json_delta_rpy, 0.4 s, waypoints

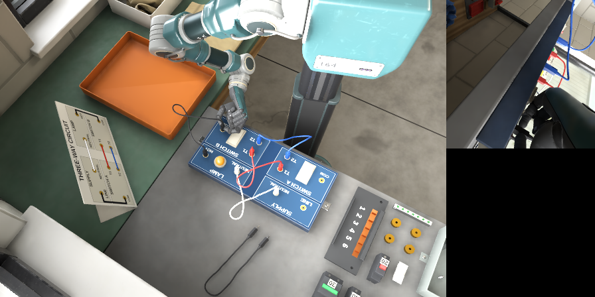R 82 -281 49, 80 -57 -20, 57 82 -6, 2, tips 16 35 106, 18 57 108, 7 46 63, -10 43 55, -22 42 50. Base. Camera 634 -103 1113, -41 -13 -90, -21 98 -5

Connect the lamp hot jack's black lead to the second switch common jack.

{"arm": {"position": {"x": 0.3, "y": 0.6, "z": 3.0}, "rotation": {"roll": -0.3, "pitch": -0.2, "yaw": 0.1}, "grip": 0.03, "thumb": {"thumb_x": -0.2, "thumb_y": -1.2, "thumb_z": 0.2}, "index": {"index_x": -0.3, "index_y": 1.8, "index_z": 0.0}, "middle": {"middle_x": 0.0, "middle_y": 0.0, "middle_z": 0.1}, "ring": {"ring_x": -0.3, "ring_y": 0.4, "ring_z": 0.3}, "little": {"little_x": 0.4, "little_y": 0.0, "little_z": 0.0}}, "base": {"forward": 0.1, "left": 0.0, "turn_left": 0.0}}
